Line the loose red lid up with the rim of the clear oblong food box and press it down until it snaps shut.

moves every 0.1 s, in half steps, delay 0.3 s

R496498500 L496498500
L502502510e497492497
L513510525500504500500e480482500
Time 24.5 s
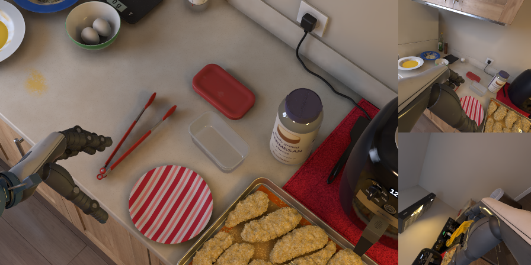C563 R416809206575499566566501425136t521485675i530648677m506649678r482650673l460647646e267877226 L459799381573568497505490401137t521515675i530352677m506351678r482350673l460353646e398714451

L528520545502506501500e460464502
R497496501 L539528567504508502500e453470512
L546532581504512500500e458496532
L551536588506514501500
L554538591506514502500
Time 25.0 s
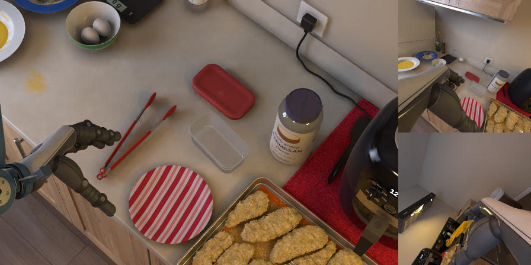C563 R416809206575499566566501425136t521485675i530648677m506649678r482650673l460647646e267876226 L464803387572569495501491400137t521516675i530352677m506351678r482350673l460353646e393711452

L556538592507514503500e468498523
L554536591508516501500e470464485
L553532590508516501500e479442454
L553532590510518502500e493448447
L554532591510518502500e507468457
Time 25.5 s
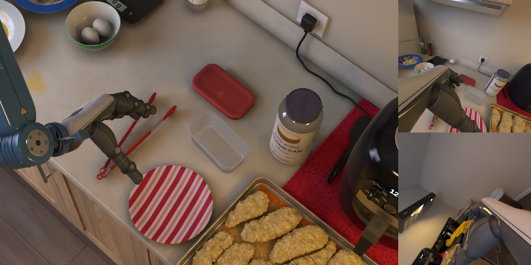C563 R416809206575499566566501425136t521485675i530648677m506649678r482650673l460647646e267876226 L479814409570571487487495401137t521516675i530352677m506351678r482350673l460353646e381711463

L555536594510518502500e519488471
L557536594510520502500e526504485
L558536593510522502500e532514492
L556536592510522502500e541516485
L555538589510520502500e553518479
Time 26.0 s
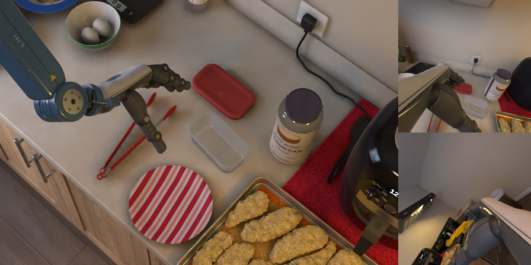C563 R416809205575499566566501425136t521485675i530648677m506649678r482650673l460647646e267876226 L494825432565573479468501405137t521516675i530351677m506351678r482350673l460353646e378701454

L554542587510520502500e559530484
L556544587510522502500e557544499
L553548588512524503500e553558514
L552552586513524501500e547570527
L551556583511522500500e540584543
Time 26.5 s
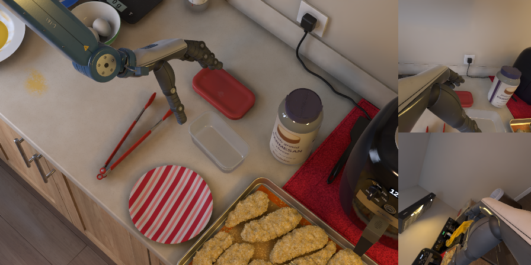C563 R416809205575499566566501425136t521485675i530648677m506649678r482650673l460647646e267876226 L509837454557577471448506415137t521516675i530351677m506351678r482350673l460353646e386706453

L544564574509520500500e527598558
L537568562509518500500e523600553
L523564543506510501500e525584533
L512550523e524558515
L501530507502498496500e522532501
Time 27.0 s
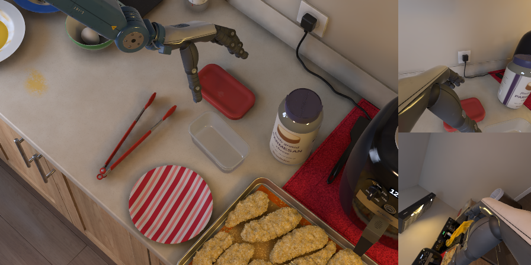C563 R416809206575499566566501425136t521485675i530648677m506649678r482650673l460647646e267876226 L522853475547581465430511430137t521516675i530351677m506351678r482350673l460353646e394726465

hold
hold
L497496501
hold
hold
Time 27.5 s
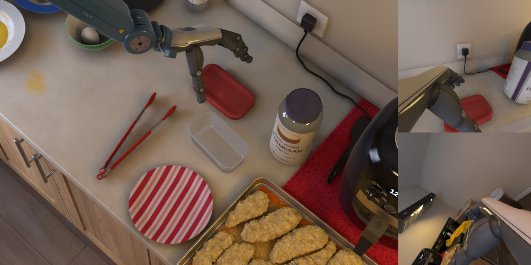C563 R416809205575499566566501425136t521485675i530648677m506649678r482650673l460647646e267876226 L525863479546582465428512432137t521516675i530351677m506351678r482350673l460353646e397739470

hold
L496492500
hold
hold
hold
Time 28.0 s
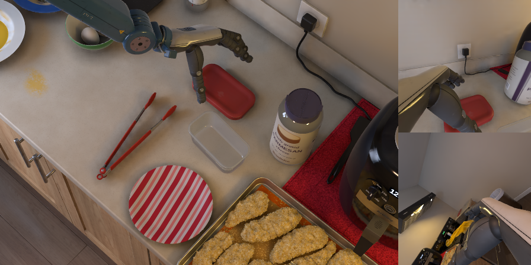C563 R416809206575499566566501425136t521485675i530648677m506649678r482650673l460647646e267876226 L525863479546582466428512432137t521516675i530351677m506351678r482350673l460353646e397739470

hold
L501510494t500498501i500502501m500502500r500502500l500501501
L505524485t500495501i500505501m500506500r500506500l500504502
L506538481t500492501i500508501m500509500r500509500l500506503
L505538485t500491501i500507500m500510500r500510500l500506503
L500532489t500490500i500503498m500510500r500510500
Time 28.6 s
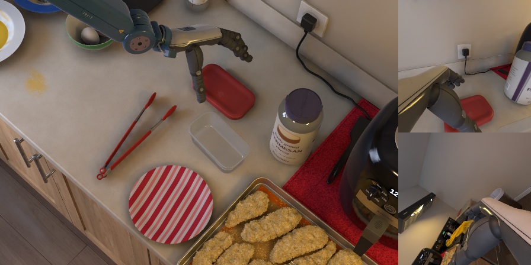C563 R416809206575499566566501425136t521485675i530648677m506649678r482650673l460647646e267876226 L525864478546582465428512432137t521514676i530354678m506352678r482352673l460354646e399740469

L497522497t500490500i500502498m500510500r500510500l500503502
L496516500t500490500i500504499m500510500r500510500l500504502
L497514501t500490500i500507500m500511500r500510500l501505502
Lt500496500i500509500m500505500r500505500l501506503
L496506498t500496500i500510500m500505500r499506500l500506502
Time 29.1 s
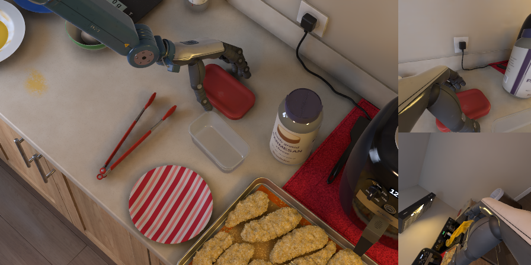C563 R416809206575499566566501425136t521485675i530648677m506649678r482650673l460647646e267876226 L526873475546582465428512432113t522500677i530365678m506367678r482367673l460361650e402745469

Li500499500m500501500r499506500l500508503
Lt499490500i500499500m500503500l500506501
Lt499482500i500503501m500505500r499505501
Lt499480499i500507500m500506499r499505501l500496499
Lt498480499i500508500m500509499r499506501
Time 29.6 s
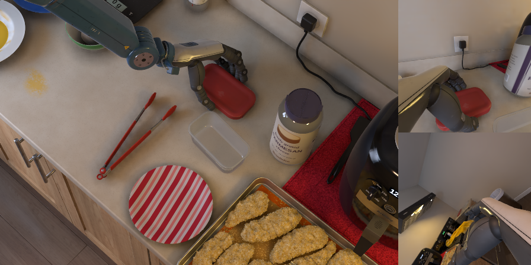C563 R416809205575499566566501425136t521485675i530648677m506649678r482650673l460647646e267876226 L526874476547582466428513432095t522492677i530376678m506376678r483372672l461374655e403746469

Li500506500m500511499r499508500l500497499
Li500504500r499510500
Lt497488499i500501499m501512499
L495504496497500503500t497491499i500499499m501510499l500498499
L495502496t497493500i500497500r499506501
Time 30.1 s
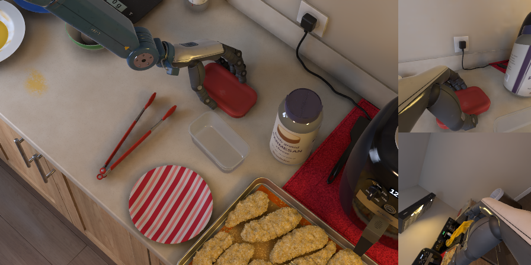C563 R416809206575499566566501425136t521485675i530648677m506649678r482650673l460647646e267876226 L527874476547582467428514432087t523486677i529382679m505374678r483375672l461374655e404746468

L494492498t497495500i500496501m501508500
L494476498t497495500i500496500
L496458498t497491500i500499500m500508500r499499500l500497499
L496444498t498485499i500503499m500508499r500498500
L494444498t499477499i500507500m500510499r500499500l500497499
L496450498t500479499r500502500
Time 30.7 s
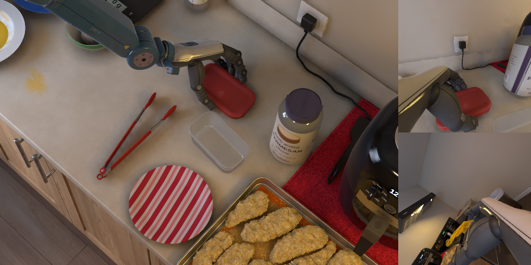C563 R416809206575499566566501425136t521485675i530648677m506649678r482650673l460647646e267876226 L526873475546582466428513432092t522491677i530379679m506377678r483380673l461376656e403744468

L498468499t499484499i500501500m501509499
Lt498490500i500497500m501509499r500501500l500497499
Lt497493500i500495500m501508499
Lt497494500i500495500
L496492500t498494500m501507499l500499500
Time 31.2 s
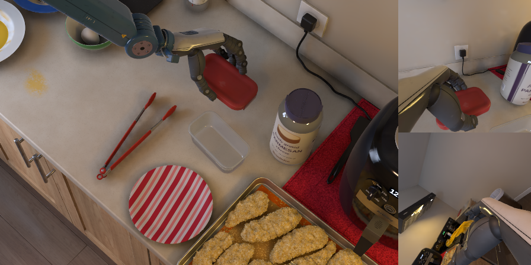C563 R416809205575499566566501425136t521485675i530648677m506649678r482650673l460647646e267876226 L526861475546582466428513432087t522488677i530384678m505375679r482378673l461375655e400736466

L494478493499502497500t500490500i500501500m500509499
L493462482t500485499i500504500m500510499l500499500
L490446463501504494500t501480499i500506500m500511499r500502500e488470493
L486440442501506492500t500482499i500504500
L482448420500510489500t499486499i500500501m501510499
